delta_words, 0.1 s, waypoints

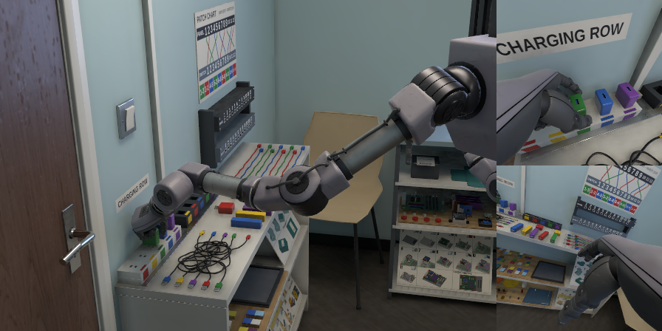R 442 632 1834, -37 92 -15, -83 -26 49, 96, tips 15 -12 123, 26 105 124, 5 106 125, -16 106 122, -40 102 103. L -263 704 1455, 15 87 46, 97 -5 -23, 18, tips 20 -32 125, 25 -95 126, 5 -34 76, -11 -33 67, -26 -32 61. Base. Camera 785, -1 34 94, 100 3 0

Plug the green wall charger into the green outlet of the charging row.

R right 0t500500500i500500500r500500500 L right 5 up 4 away 13 tipnear 15 cw 2 tipleft 6 close 1t500498500i500499500m500500500r500500500l500500501
